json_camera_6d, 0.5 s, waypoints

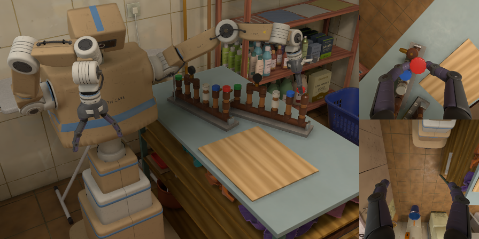R -257 66 1245, 3 85 53, 87 -29 40, 126, tips 0 -74 146, 0 74 147. L 516 -131 1682, 30 84 46, -22 53 -82, 27, tips 0 20 145, 0 -24 146. Base. Camera 1826, -4 -85 -53
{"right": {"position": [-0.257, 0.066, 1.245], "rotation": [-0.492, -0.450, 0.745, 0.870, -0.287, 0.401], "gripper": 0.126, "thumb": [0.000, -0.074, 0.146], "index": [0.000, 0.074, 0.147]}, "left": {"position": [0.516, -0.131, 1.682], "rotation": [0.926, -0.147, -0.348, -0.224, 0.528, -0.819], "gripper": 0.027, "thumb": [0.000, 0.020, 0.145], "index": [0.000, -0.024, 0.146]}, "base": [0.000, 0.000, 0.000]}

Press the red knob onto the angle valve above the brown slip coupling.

{"right": {"position": [-0.257, 0.066, 1.246], "rotation": [-0.492, -0.452, 0.744, 0.870, -0.287, 0.402], "gripper": 0.126, "thumb": [0.000, -0.074, 0.146], "index": [0.000, 0.074, 0.147]}, "left": {"position": [0.544, -0.131, 1.695], "rotation": [0.887, -0.110, -0.448, -0.330, 0.528, -0.782], "gripper": 0.012, "thumb": [0.000, -0.020, 0.119], "index": [0.000, 0.034, 0.100]}, "base": [0.000, 0.000, 0.000]}
